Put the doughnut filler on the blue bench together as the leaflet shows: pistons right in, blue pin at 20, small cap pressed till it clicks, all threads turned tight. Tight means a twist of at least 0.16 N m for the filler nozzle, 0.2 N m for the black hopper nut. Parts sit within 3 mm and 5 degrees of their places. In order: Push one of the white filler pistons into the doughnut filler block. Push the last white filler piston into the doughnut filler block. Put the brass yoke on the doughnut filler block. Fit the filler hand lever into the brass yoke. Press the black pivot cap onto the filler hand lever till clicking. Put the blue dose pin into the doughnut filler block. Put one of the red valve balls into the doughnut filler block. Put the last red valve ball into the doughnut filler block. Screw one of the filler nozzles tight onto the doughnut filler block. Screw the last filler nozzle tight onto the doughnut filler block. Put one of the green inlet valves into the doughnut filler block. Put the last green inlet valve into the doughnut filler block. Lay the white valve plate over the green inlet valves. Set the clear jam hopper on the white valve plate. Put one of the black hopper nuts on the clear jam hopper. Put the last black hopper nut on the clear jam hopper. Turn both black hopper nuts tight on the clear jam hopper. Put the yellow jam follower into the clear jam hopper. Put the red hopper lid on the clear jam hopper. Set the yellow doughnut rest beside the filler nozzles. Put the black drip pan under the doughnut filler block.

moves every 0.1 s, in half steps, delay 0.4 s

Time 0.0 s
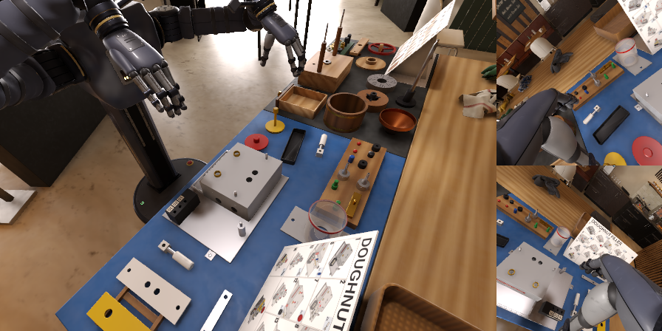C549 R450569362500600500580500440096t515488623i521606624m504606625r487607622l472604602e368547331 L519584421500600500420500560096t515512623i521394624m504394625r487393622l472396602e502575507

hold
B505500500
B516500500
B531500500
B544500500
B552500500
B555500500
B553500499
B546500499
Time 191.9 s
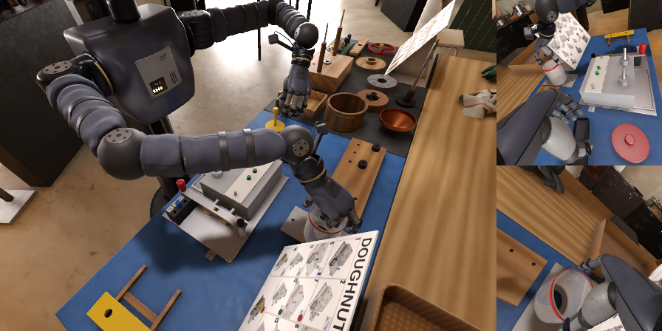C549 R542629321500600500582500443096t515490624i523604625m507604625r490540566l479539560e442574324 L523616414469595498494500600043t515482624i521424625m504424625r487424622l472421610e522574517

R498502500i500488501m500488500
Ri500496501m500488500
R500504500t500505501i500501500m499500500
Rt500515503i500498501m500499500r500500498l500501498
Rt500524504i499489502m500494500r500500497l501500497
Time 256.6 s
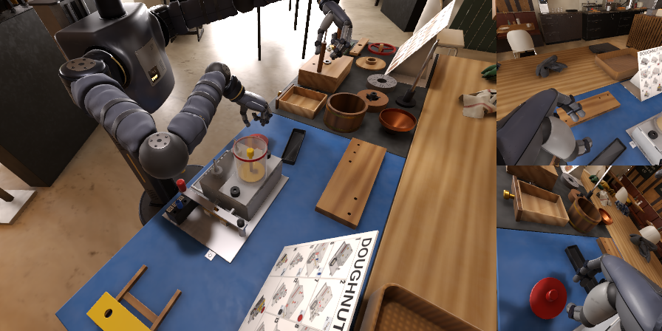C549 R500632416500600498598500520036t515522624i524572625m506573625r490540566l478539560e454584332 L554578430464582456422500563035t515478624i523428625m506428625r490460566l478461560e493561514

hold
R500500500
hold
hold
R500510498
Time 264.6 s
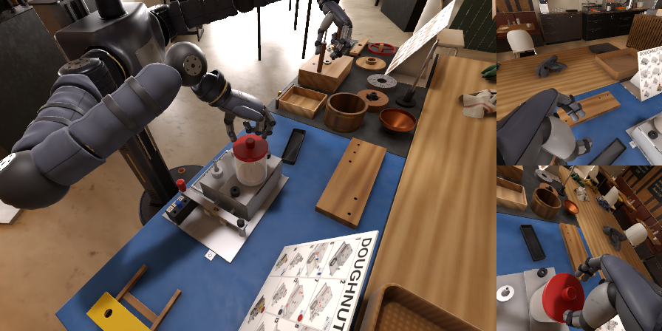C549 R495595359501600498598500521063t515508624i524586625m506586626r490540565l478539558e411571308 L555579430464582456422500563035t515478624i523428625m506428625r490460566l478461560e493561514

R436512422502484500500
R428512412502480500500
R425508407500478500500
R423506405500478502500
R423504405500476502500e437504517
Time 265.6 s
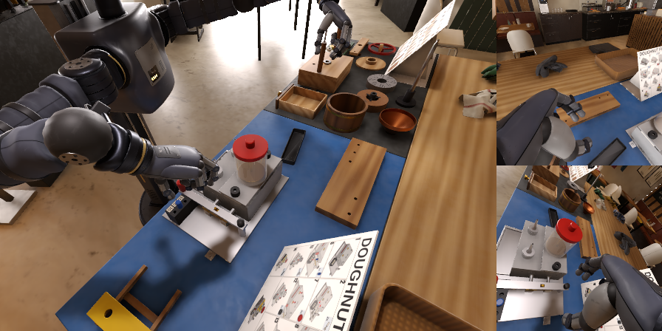C549 R465597322501600499588500548067t515506624i524588625m506588626r490540566l479539559e368571310 L554578430464582456422500563035t515478624i523428625m506428625r490460566l478461560e493561514

R436566420500476502500
R441576425500476502500
R446586430498478502500
R449590437498478500500
R452588442500480502500
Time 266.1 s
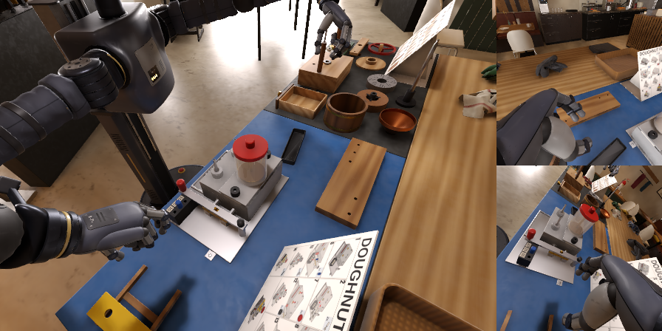C549 R443605294501600500573499568067t515506624i524588625m506588626r490540566l479539559e361572313 L554578430464582456422500563035t515478624i523428625m506428625r490460566l478461560e493561514

R459582448500482502500
R471572463498486500500
R481564477498490500500
R490550490498494502500
R497538497
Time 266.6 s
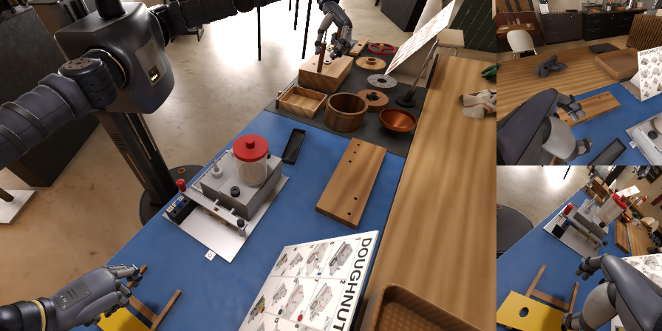C549 R427629275500600501558499582067t515506624i524588625m506588626r490540566l479539559e366573311 L554578430464582456422500563035t515478624i523428625m506428625r490460566l478461560e493561514

R500520500
hold
hold
hold
hold
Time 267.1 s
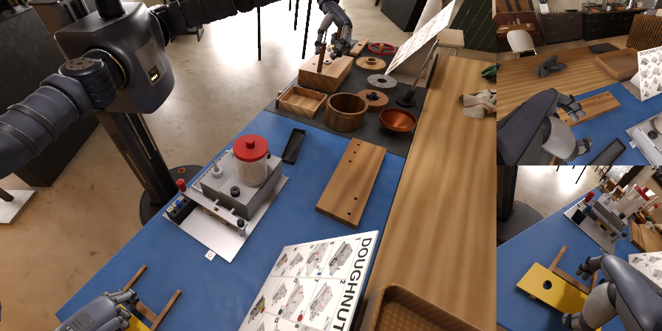C549 R422645269500600500551500586067t515506624i524588625m506588626r490540566l479539559e374574308 L554578430464582456422500563035t515478624i523428625m506428625r490460566l478461560e493561514

R500510498500498500500
R500522498
R502526498
R500524498500498498500
R500520500
R500514502500500500500
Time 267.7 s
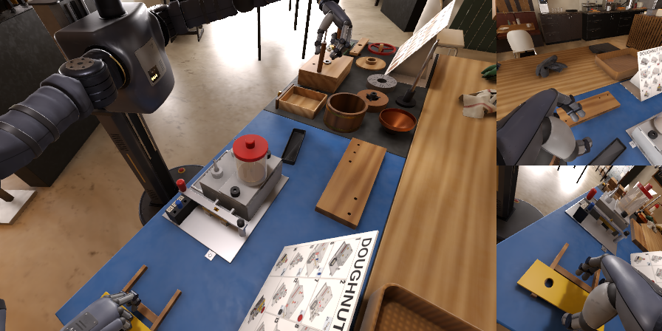C549 R423647269500600500550500587067t515506624i524588625m506588626r490540566l479539559e375574308 L554578430464582456422500563035t515478624i523428625m506428625r490460566l478461560e493561514

hold
R500502500t500506500i499495500m500496500
Rt500512500i499488500m500488500
R500502500t500506500i500497500m500498499r500500499
Ri500498500m500498500r500499500
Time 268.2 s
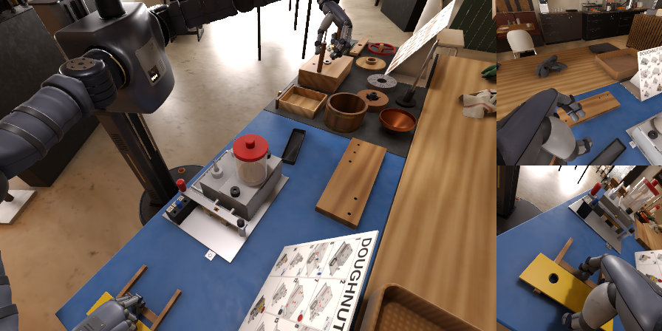C549 R423653269500600500549500587067t515506624i524588625m506588626r490540566l479539559e379575307 L554578430464582456422500563035t515478624i523428625m506428625r490460566l478461560e493561514

Rt500503500i500498500m500497500
Rt500510499i500493500m500492499r500500498l500500498
Rt501517498i499490499m500490498r500500497
R500498500t501519497r500500497l501500497
R500494500t501520497i499490499m500490498r500500497
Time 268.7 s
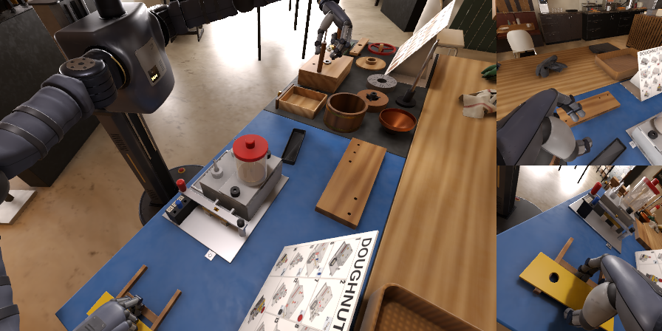C549 R423653269500600500549500587053t515513624i524581625m506582625r490540566l479539559e379575307 L554578430464582456422500563035t515478624i523428625m506428625r490460566l478461560e493561514

R500482502r500500497l501500498
R499472504500498500500r500500497l500500498
R499460512498492500500m499490498r500500497l500500498
R498450526498486502500
R493442550498480502500t502519497r500501498l500501498e441496517
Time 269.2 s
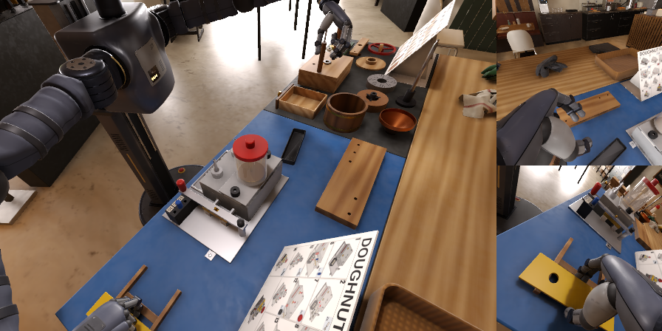C549 R423652269500600500549500587049t515515624i523579625m507579625r490540562l479539556e379575307 L554579430464582456422500563035t515478624i523428625m506428625r490460566l478461560e493561514

R490438572495476503500e429498523
R487430587493470503500e428498527
R486426599493466503500t501518497i500491499m500492498r500501498l500501499
R490428608495462503500
R497434614496460501500
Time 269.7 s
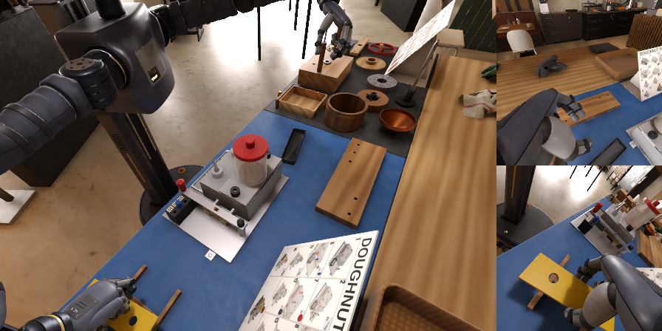C549 R422640277499600498538502593049t515514624i523578625m506578625r490540558l479540553e369573310 L555579430464582456422500563035t515478624i523428625m506428625r490460566l478461560e493561514

R509442617494460501500r499502499l500501499
R518452621494460501500
R530466624496458501500t501517497e522506486
R542480622496458501500i499492499
R555490619494458499500
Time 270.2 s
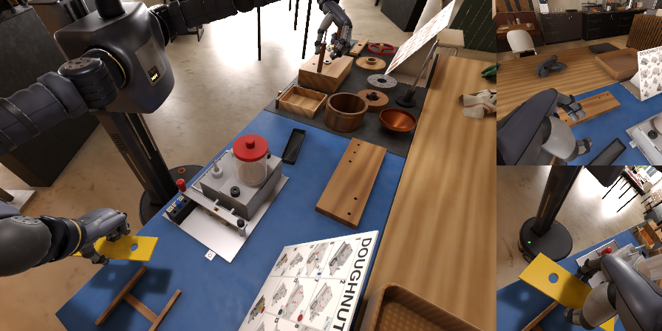C549 R420620305500599489504511599049t515514624i524578626m506578625r490541556l478541552e353572317 L554579430464582456422500563035t515478624i523428625m506428625r490460566l478461560e493561514

R564496615495458497500
R574496609495458497500
R582494600497458497500
R594492591497458497500
R601490580495460495500
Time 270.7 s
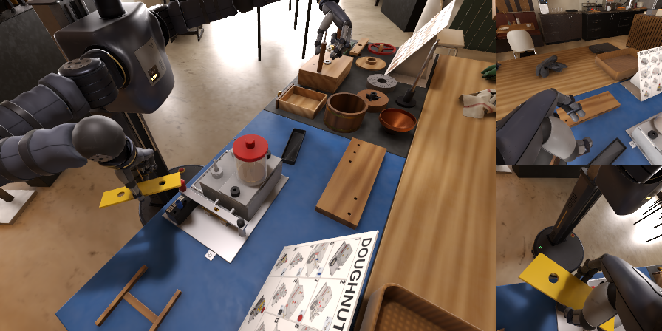C549 R431614338507598482466520592049t515514624i524578625m506578625r490543556l478542551e361572313 L554578430464582456422500563035t515478624i523428625m506428625r490460566l478461560e493561514

R601490570495464495500e655494521
R597490559497468495500e635488530
R586492548497472495500
R569498538499478496500
R548512525499484496500
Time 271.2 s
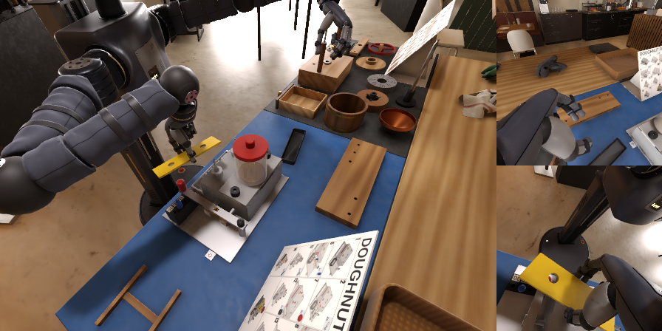C549 R456611362517596480434526571049t515514624i524578625m506578625r490543556l478542551e404572306 L555579430464582456422500563035t515478624i523428625m506428625r490460566l478461560e493561514

R528522514499488496500
R511528505500492498500
R502528500
R498518500
hold
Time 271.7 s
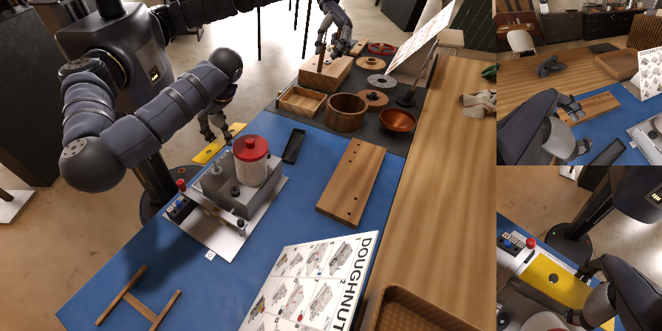C549 R475612373524595482422530554049t515514624i524578625m506578625r490543556l478542551e432571315 L555579430464582456422500563035t515478624i523428625m506428625r490460566l478461560e493561514

hold
hold
R500500502498500500500
R502504502496498501500
R502512502
R500520502
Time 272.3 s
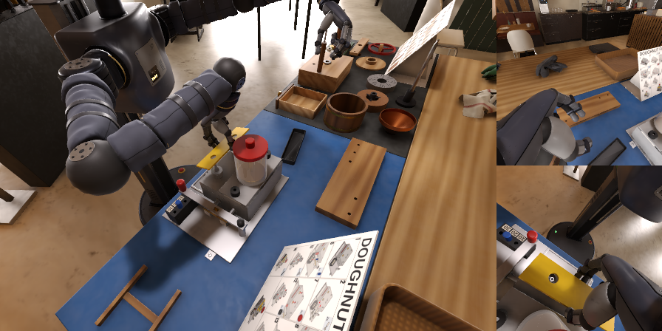C549 R476617373525595483421530553049t515514624i524578625m506578625r490543556l478542551e433573316 L554578430464582456422500563035t515478624i523428625m506428625r490460566l478461560e493561514

R498522500
R498520500
R500520500
R500520500
R500520500
